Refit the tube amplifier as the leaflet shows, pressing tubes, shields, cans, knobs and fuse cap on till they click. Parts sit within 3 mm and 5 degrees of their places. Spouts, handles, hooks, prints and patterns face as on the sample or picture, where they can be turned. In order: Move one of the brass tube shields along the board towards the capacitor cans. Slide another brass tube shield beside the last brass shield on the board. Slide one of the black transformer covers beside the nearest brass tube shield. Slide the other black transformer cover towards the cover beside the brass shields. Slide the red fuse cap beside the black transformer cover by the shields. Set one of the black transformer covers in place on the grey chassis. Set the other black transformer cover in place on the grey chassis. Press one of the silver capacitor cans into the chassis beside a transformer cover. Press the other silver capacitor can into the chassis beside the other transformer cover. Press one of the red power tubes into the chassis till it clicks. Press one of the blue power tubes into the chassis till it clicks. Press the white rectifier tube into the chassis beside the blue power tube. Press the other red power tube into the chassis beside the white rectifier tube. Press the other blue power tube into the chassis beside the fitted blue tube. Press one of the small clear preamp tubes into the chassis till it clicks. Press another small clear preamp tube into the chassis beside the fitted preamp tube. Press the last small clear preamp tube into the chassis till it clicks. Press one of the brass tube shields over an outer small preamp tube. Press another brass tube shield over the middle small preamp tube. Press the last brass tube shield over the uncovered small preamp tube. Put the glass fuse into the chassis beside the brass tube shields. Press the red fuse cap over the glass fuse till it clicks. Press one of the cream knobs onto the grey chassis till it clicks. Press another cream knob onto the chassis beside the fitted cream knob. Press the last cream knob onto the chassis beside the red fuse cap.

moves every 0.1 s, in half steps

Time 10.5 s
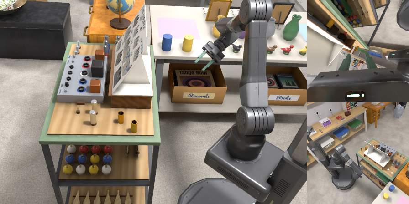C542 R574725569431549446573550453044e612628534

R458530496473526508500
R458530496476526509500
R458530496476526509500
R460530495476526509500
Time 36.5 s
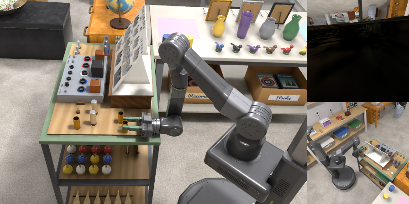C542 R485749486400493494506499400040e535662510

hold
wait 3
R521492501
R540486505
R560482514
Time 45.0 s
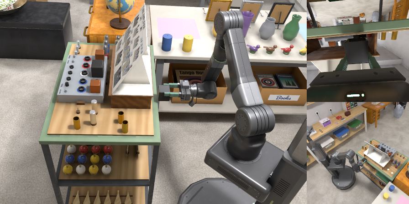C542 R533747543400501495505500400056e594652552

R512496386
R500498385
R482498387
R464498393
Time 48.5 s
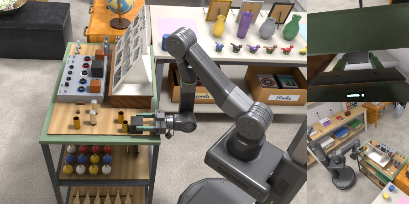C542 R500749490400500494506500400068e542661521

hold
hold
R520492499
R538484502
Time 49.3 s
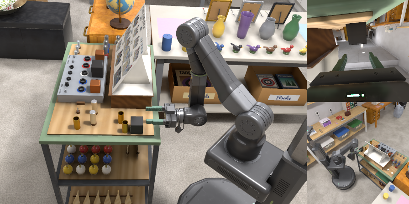C542 R511736491400500494506500400068e552651524

R514420533503492501500
R518444565500486500500
R522476589498484501500
R526500596500482500518
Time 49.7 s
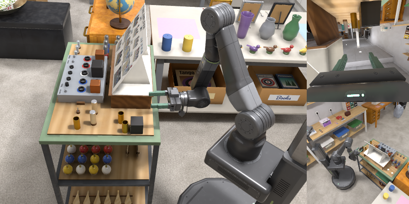C542 R515726505401500484516500401068e573633523

R525512599500480500500
R524514597500480500500
R524514597500482500500
R526512596500482500500
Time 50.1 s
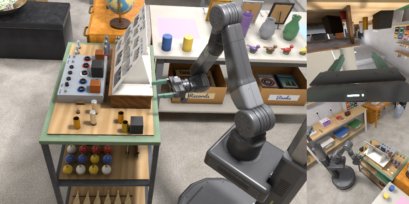C542 R520729524404500472528500404086e584635533

R526512596500482500500
R526510596502482499500
R526510596502482499500
R526512596500482500500
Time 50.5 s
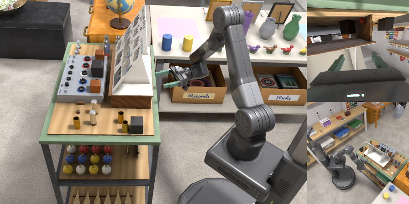C542 R526732548410500457543500410086e589641542

R524516597500482500500
R524522593500482500500
R520540575500486500500
R514560553500490500500
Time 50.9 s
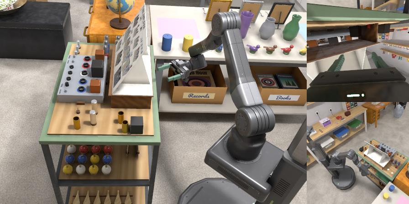C542 R531739566416500446554500416086e592654552

R507560528
R502544508
R501522497
hold
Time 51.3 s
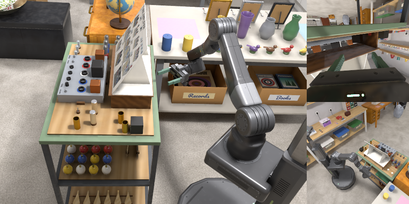C542 R532747569416500445555500416086e591663558

hold
R499498498
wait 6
R498498496
hold
hold
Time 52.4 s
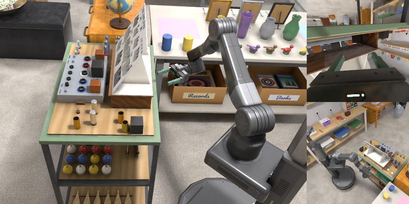C542 R531747569416500445555500416086e591663558

hold
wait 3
R482498484
R463498473
R446498461
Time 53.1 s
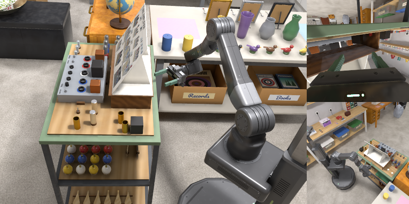C542 R527747566416500445555500416086e588663557

R440500458
R436498453
R434498454
R434498454
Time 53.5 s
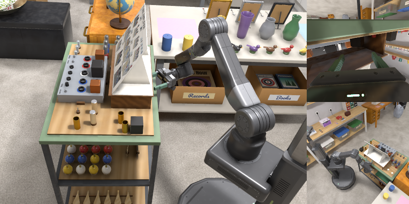C542 R512747556416500445555500416086e579661552

R434498454
R435498456
R436498455
R443502460
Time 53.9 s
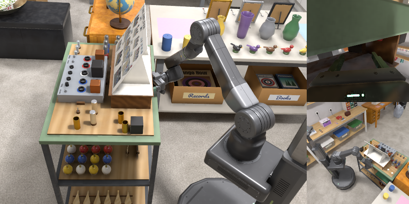C542 R498747547416500445555500416086e569661547

R451504466
R460506472
R469506477
R482502486
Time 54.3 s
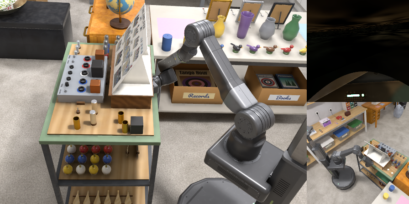C542 R490749542416500445555500416086e563662543

R495500494
hold
R502500499500498500460
R502498499500498500460
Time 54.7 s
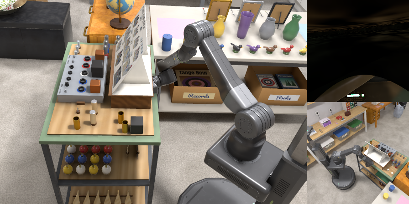C542 R490749541416500445555500416086e563662543

R501498497500500500460
R501498497501500502460
hold
R500500500500500500500
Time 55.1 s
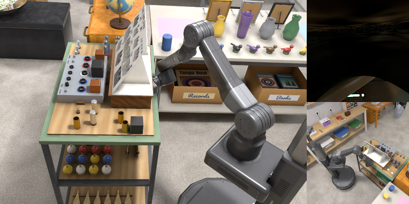C542 R490749541417500445555500417057e562662543

hold
hold
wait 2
R515496508
R531492518
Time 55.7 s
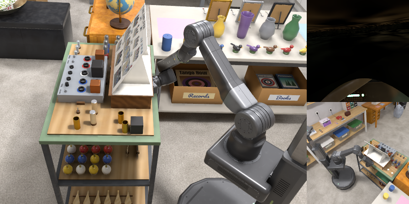C542 R491749542417500445555500417057e563662543

R543490526
R550490530
R560494538
R570496544
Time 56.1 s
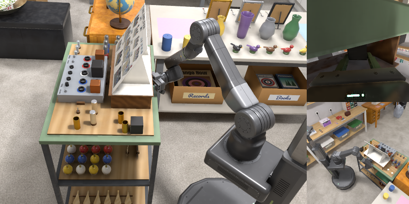C542 R501747549416500445555500416057e570661547

R575498546
R576498548
R576498548
R574498544
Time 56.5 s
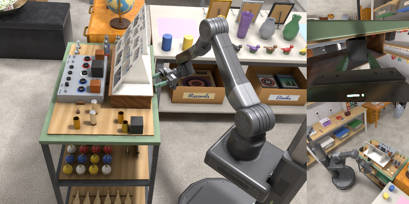C542 R515747558416500445555500416057e581662553

R574498535500502500500
R571498515500506500500
R553496466500514500500
R528496420500520500500
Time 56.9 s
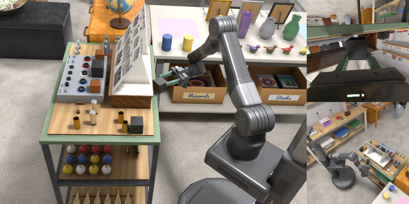C542 R532747562414500450550500414057e591660556

R514496396500524500500
R511496393500524500500
R512496395500522500500
R512498395500522500500
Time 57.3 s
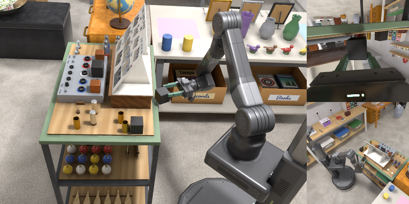C542 R534747540406500466534500406057e592652552

R509498394500524500500
R501496395501526502500
R475496406501528502500
R447496421500530500500
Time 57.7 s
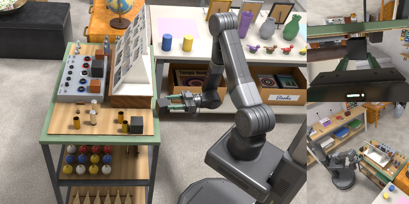C542 R533746519401500485515500401057e586655551

R419498446500528500500
R403498469500526500500
R402496485501522502500
R413496490501520502500
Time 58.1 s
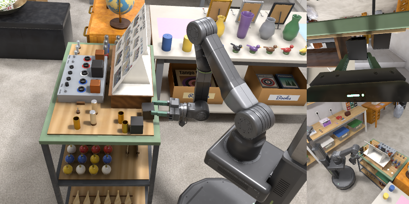C542 R515746511400501505495501400057e562658540

R440500495499514503500
R465506497498508501500
R487510500
R496512500
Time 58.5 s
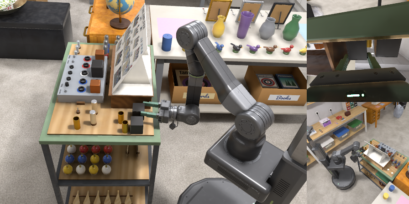C542 R506748510401501512488500401057e553659532

R500510500
R500504500501500502500
hold
R500500500
